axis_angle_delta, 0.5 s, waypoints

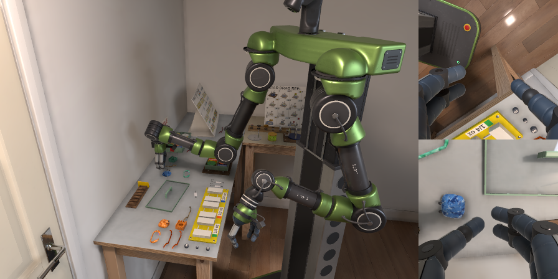R 463 -492 91, 1 2 -100, 50 87 2, 8, tips 0 -13 145, 12 12 147, -12 12 147. L 303 139 97, 0 0 -100, 97 25 0, 52, tips 0 35 145, 12 -34 147, -12 -34 147. Base. Camera 701 913 893, -30 -86 -42, -94 33 -1

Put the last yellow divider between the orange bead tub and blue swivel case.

right position: 10.6 2.9 0.6; rotation: -0.96 0.27 0.04 1.2; gripper: 0.8; thumb: 0.0 0.1 0.0; index: 0.0 0.0 0.0; middle: 0.0 0.1 0.0
left position: 0.0 0.0 0.0; rotation: -0.97 0.22 0.01 0.1; gripper: 5.3; thumb: 0.0 0.0 0.0; index: 0.0 0.0 0.0; middle: 0.0 0.0 0.0
base: 0.0 0.0 0.0
